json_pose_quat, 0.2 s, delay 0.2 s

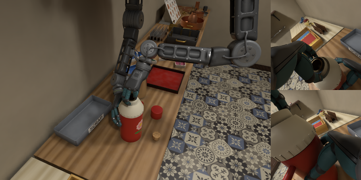R 385 80 109, -2 88 -47, 100 3 1, 96, tips 15 -14 122, 21 103 125, 5 101 126, -12 97 122. L 380 100 252, 0 -1 -100, -97 -24 0, 51, tips 13 -14 124, 24 -80 125, 6 -79 125, -10 -43 55. Base. Camera 815 550 802, -55 -55 -63, -72 70 3
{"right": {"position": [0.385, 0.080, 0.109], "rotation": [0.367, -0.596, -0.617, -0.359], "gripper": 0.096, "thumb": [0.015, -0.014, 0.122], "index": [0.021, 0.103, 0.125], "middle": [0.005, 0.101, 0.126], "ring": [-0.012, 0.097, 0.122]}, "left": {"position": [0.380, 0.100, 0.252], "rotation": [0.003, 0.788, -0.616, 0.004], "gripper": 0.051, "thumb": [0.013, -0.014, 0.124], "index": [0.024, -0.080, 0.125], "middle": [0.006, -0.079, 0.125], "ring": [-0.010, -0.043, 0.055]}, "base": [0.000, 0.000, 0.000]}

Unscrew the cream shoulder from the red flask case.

{"right": {"position": [0.385, 0.082, 0.108], "rotation": [0.366, -0.597, -0.617, -0.359], "gripper": 0.086, "thumb": [0.012, 0.032, 0.123], "index": [0.021, 0.075, 0.129], "middle": [0.004, 0.078, 0.125], "ring": [-0.012, 0.089, 0.123]}, "left": {"position": [0.379, 0.096, 0.251], "rotation": [-0.001, 0.960, -0.280, 0.003], "gripper": 0.036, "thumb": [0.022, -0.064, 0.105], "index": [0.021, -0.052, 0.118], "middle": [0.005, -0.054, 0.117], "ring": [-0.010, -0.042, 0.056]}, "base": [0.000, 0.000, -0.001]}
